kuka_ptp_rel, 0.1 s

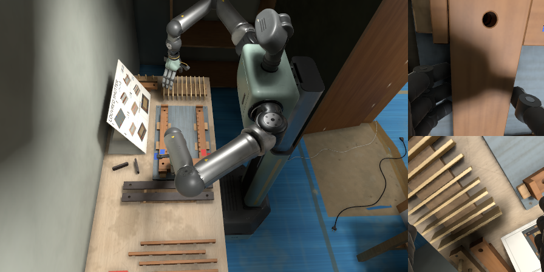R joints 114 69 -121 121 -78 3 80, 420 -365 155, -1 0 -100, 50 87 0, 126, tips 0 -75 145, 23 74 147, 0 74 147, -23 74 147. L joints 87 38 -114 119 -61 -11 -104, 396 126 36, -2 -14 -99, -2 -99 14, 59, tips 0 44 145, 23 -33 147, 0 -33 146, -23 -32 147. Torso joints 770. Base. Camera 414 855 1289, -10 -58 -81, -99 5 9

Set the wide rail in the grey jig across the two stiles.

L: GRIP(65.1)
L: SET_thumb({thumb_x 0.0, thumb_y 3.0, thumb_z 0.0})
L: SET_index({index_x 0.0, index_y -5.3, index_z 0.0})
L: SET_middle({middle_x 0.0, middle_y -5.3, middle_z 0.0})
L: SET_ring({ring_x 0.0, ring_y -5.3, ring_z 0.0})
